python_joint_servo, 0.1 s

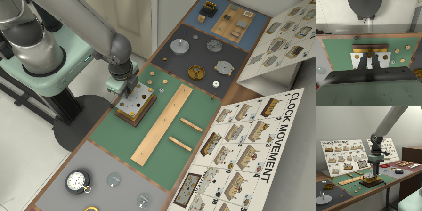R joints 30 18 40 131 -19 37 20, 402 39 927, 0 0 -100, -7 100 0, 13. Torso joints 516. Base. Camera 693 -234 1586, -23 39 -89, 85 53 1
arm.servo_j([0.522, 0.313, 0.699, 2.289, -0.332, 0.640, 0.357])
arm.gripper.move(0.013)
torso.move(0.516)
base.move(0.000, 0.000, 0.000)

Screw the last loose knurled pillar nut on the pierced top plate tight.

arm.servo_j([0.432, 0.298, 0.599, 2.286, -0.278, 0.633, 0.806])
arm.gripper.move(0.000)
